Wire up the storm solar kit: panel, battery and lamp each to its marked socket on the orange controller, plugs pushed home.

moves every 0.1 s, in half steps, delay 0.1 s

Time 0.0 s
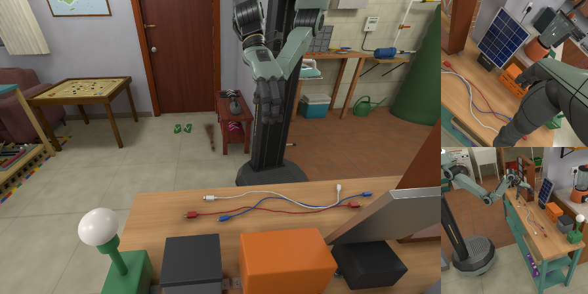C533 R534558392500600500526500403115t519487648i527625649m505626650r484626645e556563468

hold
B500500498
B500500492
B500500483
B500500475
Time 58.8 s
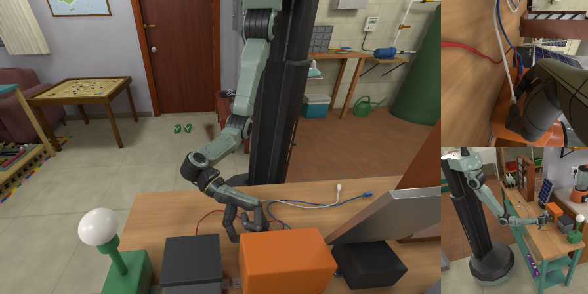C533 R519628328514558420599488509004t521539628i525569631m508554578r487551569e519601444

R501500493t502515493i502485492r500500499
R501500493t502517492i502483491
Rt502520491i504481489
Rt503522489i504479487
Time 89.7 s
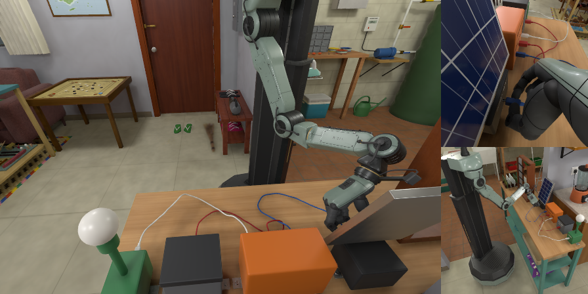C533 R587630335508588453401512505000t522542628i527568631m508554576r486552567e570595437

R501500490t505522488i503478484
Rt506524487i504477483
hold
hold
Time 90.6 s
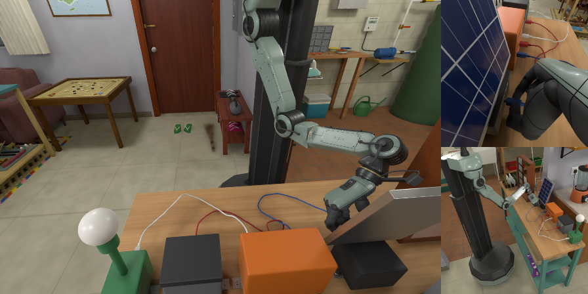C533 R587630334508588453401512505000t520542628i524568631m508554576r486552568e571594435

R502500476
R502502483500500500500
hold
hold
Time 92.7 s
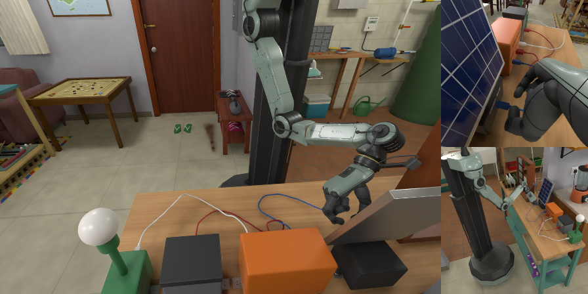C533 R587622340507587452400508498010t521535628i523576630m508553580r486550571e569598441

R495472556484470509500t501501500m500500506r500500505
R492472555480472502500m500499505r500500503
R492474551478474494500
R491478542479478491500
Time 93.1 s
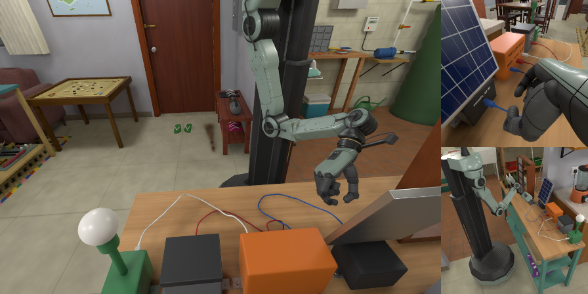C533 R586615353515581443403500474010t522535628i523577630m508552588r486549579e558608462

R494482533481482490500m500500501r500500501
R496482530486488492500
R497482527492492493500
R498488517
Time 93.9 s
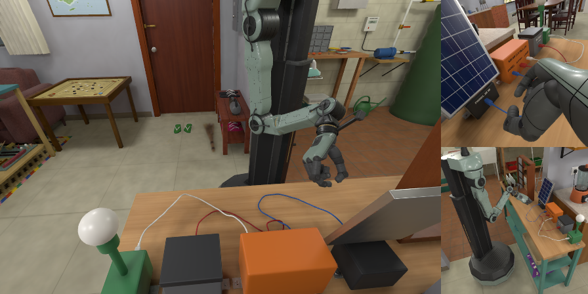C533 R585609362529571436408503461010t522536628i523577630m508552589r486549580e550611474

R441502494492504498500
R420502492489506497500
R408502492488506500500
R401502491490506499500
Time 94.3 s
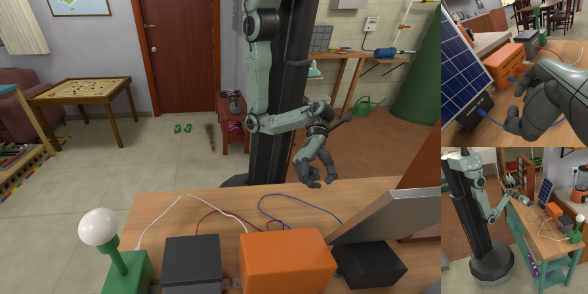C533 R574609360528567432407502464010t522536628i523577630m508552589r486549580e545612479

R400502490490508499500
R398502491491508500500
R398500491493508499500
R397500489496508500500
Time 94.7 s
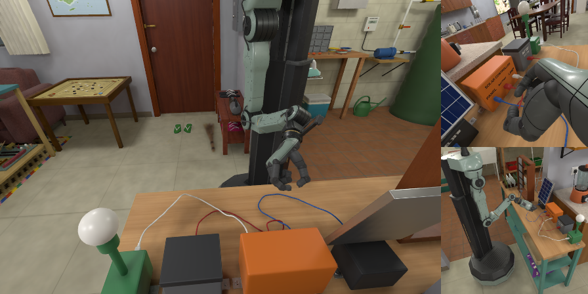C533 R549609358525562426405501468010t522536628i523577630m508552589r486549580e540612489

R399502488497508502500
R399502488498508501500
R399500488500508500500
R399500488503508501500
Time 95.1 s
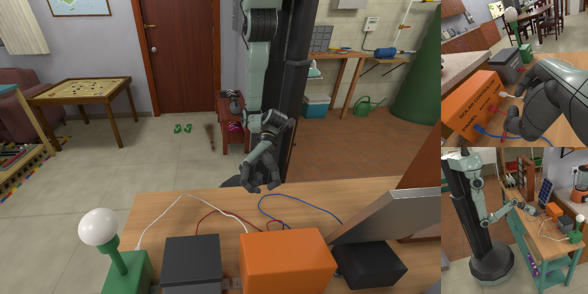C533 R529610356522560423404500472010t522536628i523577630m508552589r486549580e541612490

R399502488504508503500
R398500486506510503500
R398498486508508502500
R397500484509508504500
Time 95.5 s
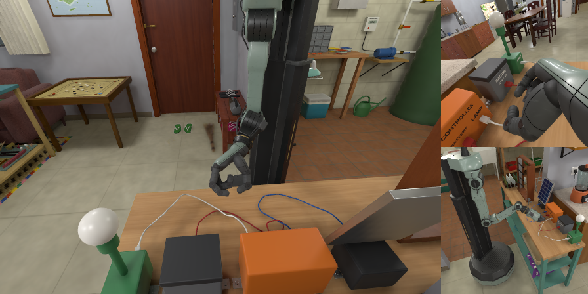C533 R506610353518563424403500477010t522536628i523577630m508552589r486549580e540612483

R399502484511508503500
R403504479513508502500
R404506472515508503500
R404512464516508505500
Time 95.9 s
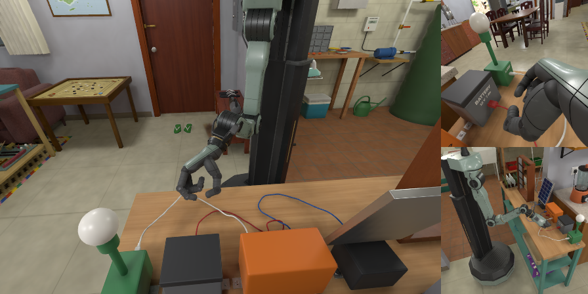C533 R481611349513570429402501483010t522536628i523577630m508552589r486549580e532610467

R408516460518508504500
R414518454521508504500
R420520448521508504500
R430522450519506505500
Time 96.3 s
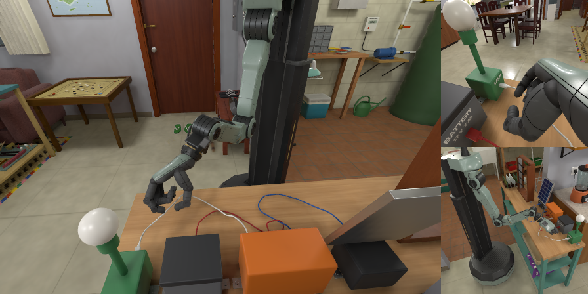C533 R463614341509578438401501487010t522536628i523577630m508552589r486549580e524606454

R441520453518506504500
R455516461515506503500
R465512471513504502500
R482508485506502503500
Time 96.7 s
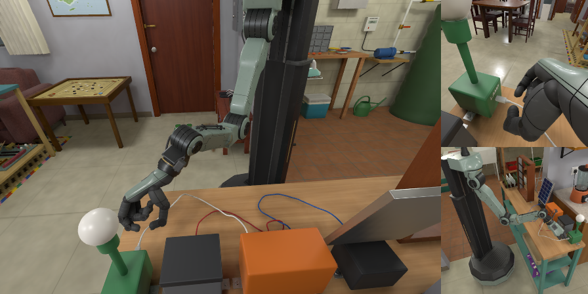C533 R448620331505587450400501491010t522536628i523577630m508552589r486549580e514596437

hold
hold
R502498499
hold
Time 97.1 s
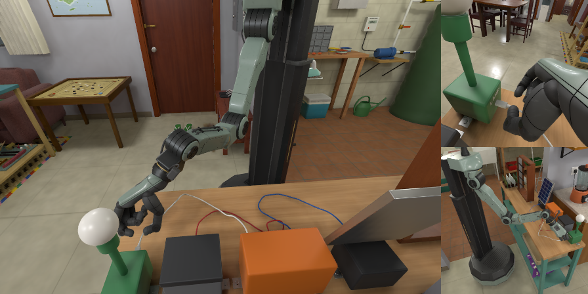C533 R446620330504587452400500492010t522536628i523577630m508552589r486549580e514596437

hold
hold
R502500499
hold
hold
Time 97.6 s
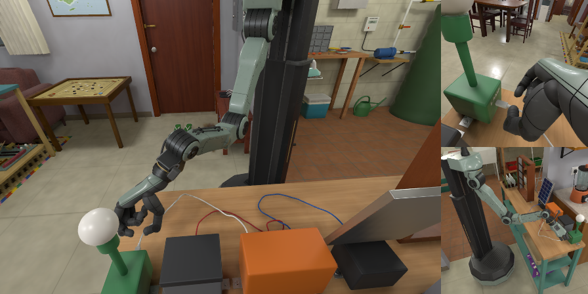C533 R447620330503587451400500492010t522536628i523577630m508552589r486549580e514596436

hold
R496510489
R493522476
R493532472
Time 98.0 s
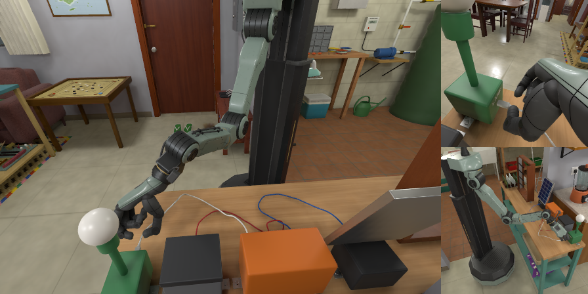C533 R446622328504587452400500492010t522536628i523577630m508552589r486549580e514595436

R495536475
R497530483
R500520491500500500500
R501510497
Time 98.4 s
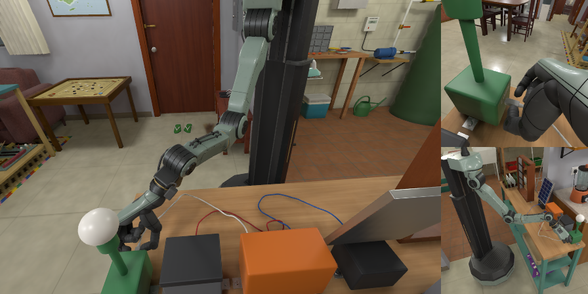C533 R445629323504588452400500492010t522536628i523577630m508552589r486549580e513593432

hold
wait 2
Rt500501500i500498500
Rt500504500i501495500
hold
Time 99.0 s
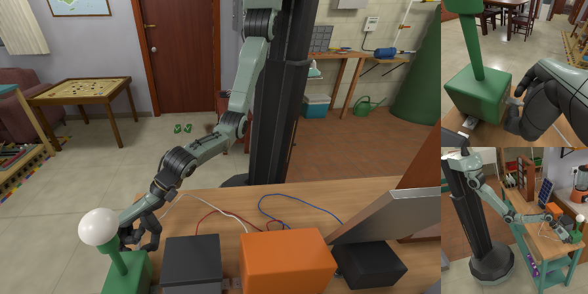C533 R445630323504588452400500492008t522537628i524575630m508552589r486549580e513593432

Rt500503500i501495500
Rt500497500i500495500
R500500500i500495500
Ri500495500
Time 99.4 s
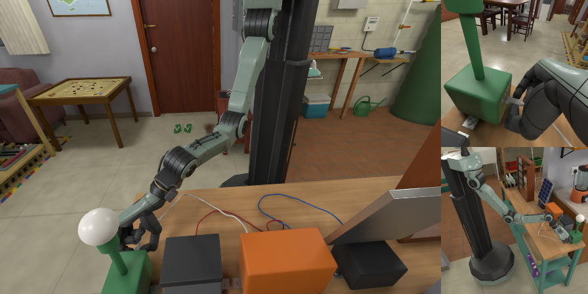C533 R445630323504588452400500492005t522537628i524569631m508552589r486549580e513593432

Rt500502500i500498499
Rt501510496i502492495m500500497r500500497
R502500499t502518492i503485490m500499496r500500496
Rt503522488i505480486m500500496
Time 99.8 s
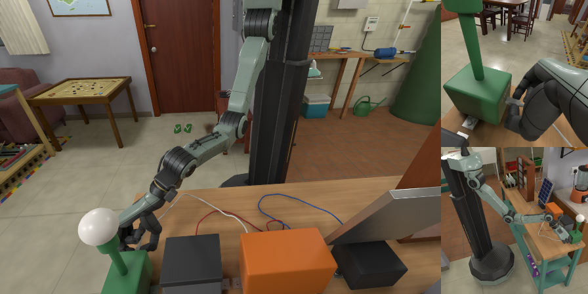C533 R445630323504588452400500492000t523540627i526567630m508552587r487549577e513593432

Ri503480486m500500496r500500497
Rt503522489i503477485m500500496r500500497
Rm500500496r500500497
Rm500500496r500501497
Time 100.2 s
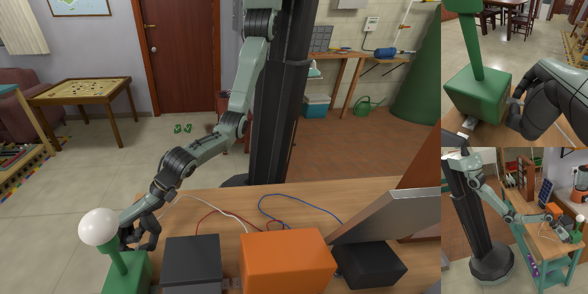C533 R445630323504588452400500492000t522541627i525568631m508552582r487549574e513593432

Rm500500496r500501497
R503502498500502500500
R503502496500504500500m500501497r500501497
R503502494500504500500
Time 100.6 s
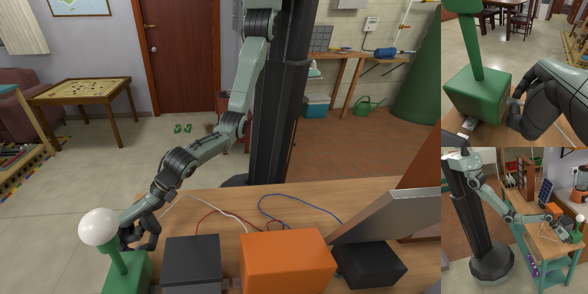C533 R445630323503587452400500494000t522541628i525568631m508552577r486550570e513593432

R503504489500504500500
R502504487500504500500m500501499r500501498
R504502486500506500500
R504502486
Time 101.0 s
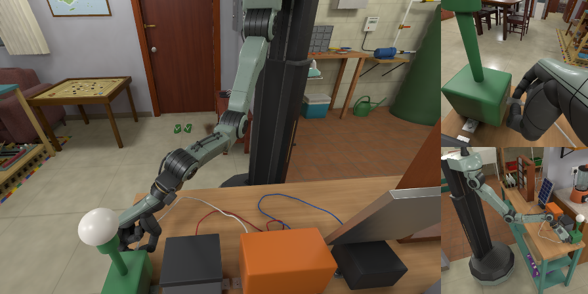C533 R445630322501587451400500497000t520542627i525567631m508554576r486551568e513592431

R506502483
hold
hold
R505500488
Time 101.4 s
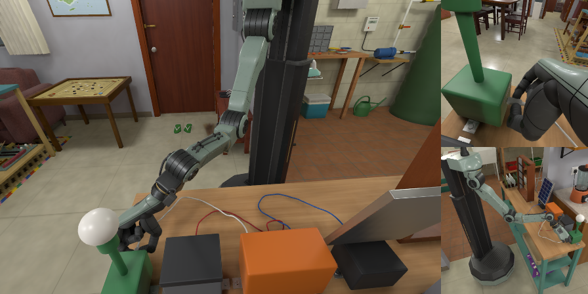C533 R445630322501587451400500499000t519542627i525567630m508554576r486551567e513592430

R504500495
R504502500
R504502503
R502500503
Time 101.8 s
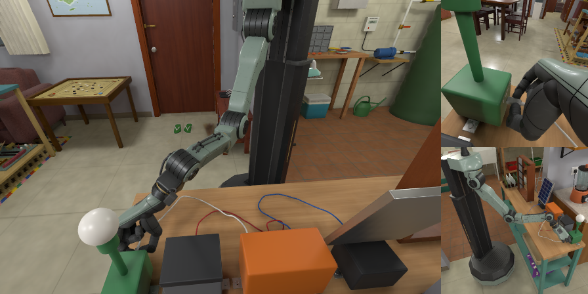C533 R445630322501587451400500499000t521542627i525567631m508554576r486551567e513592431

hold
hold
R502500499500496500500t501511495i502488494
R502500499500492500500t499500500i500499500
R501500497500492500500t500499500i500501500
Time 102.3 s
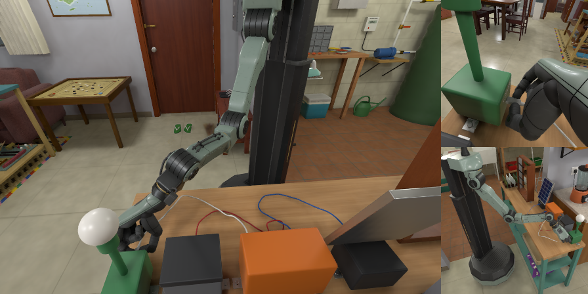C533 R445630323502587451400500497000t521541627i525568631m508554576r486551567e513592432

R501502497500492500500
Rt501499500
R500500500i500501500
R501492502t501495500i500505500m500500501r500500501
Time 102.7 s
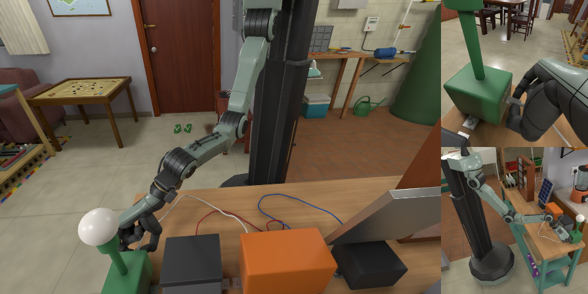C533 R445630323504587451400500492003t521539628i525569631m508554576r486551567e513593432

R499484507t501491500i499511499m500499506r500498506
R498472522501498502500t500492502i498511499m500498509r500497508
R496464534500494500500t500497501i498506500m500498509r500497508
R494460547500484500500t500501500i499501500m500500507r500499506
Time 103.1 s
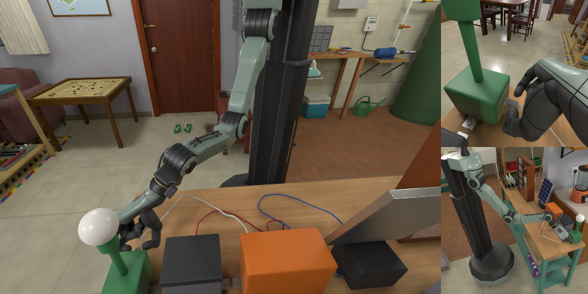C533 R445626326504588452400500491016t522531629i523581630m508552583r487549574e513595435

R492460555500472500500r500500504
R490460560500468500500i500499500m500501503
R490460563502468499500
R491464558502470499500r500500501
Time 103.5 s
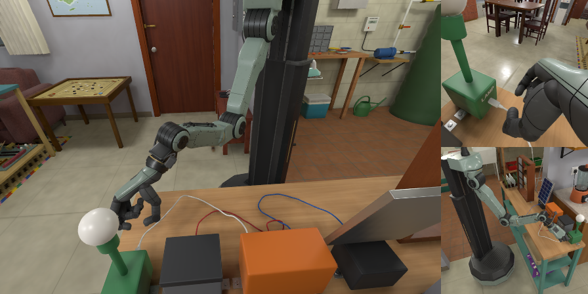C533 R444618337512587453403499474015t522532628i523580630m508552588r486548579e511598442

R492470551499474498500
R494474542499482498500
R496480537502490499500
R498490522
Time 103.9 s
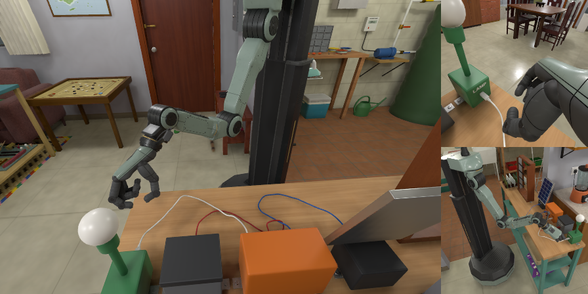C533 R443611348521587456410500457015t522533628i523580630m508553589r486548580e508600449

R498496505500498500500
R499500498
hold
hold
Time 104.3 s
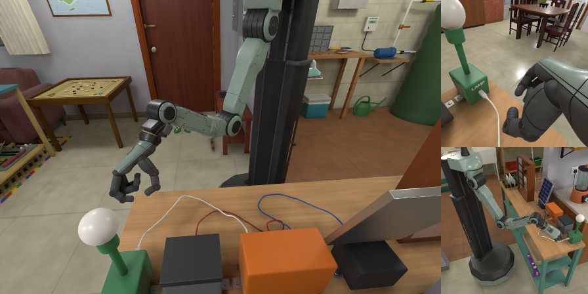C533 R443609351522588457411500454015t522533628i523580630m508553589r486548580e508600450

hold
hold
hold
hold
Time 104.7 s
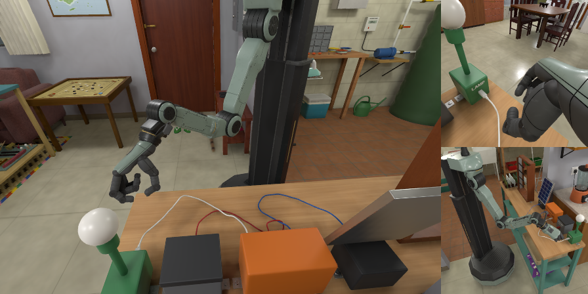C533 R443609351522588457411500455015t522533628i523580630m508553589r486548580e508600449

hold
hold
hold
hold
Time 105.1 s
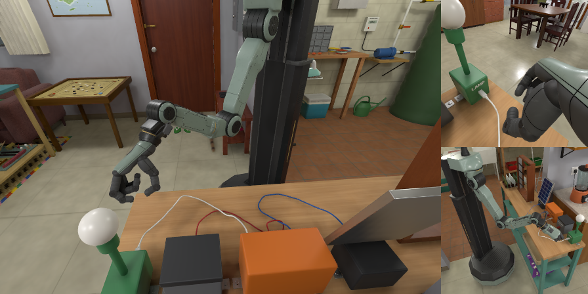C533 R443609351522588457411500455015t522533628i523580630m508553589r486548580e508600449

done
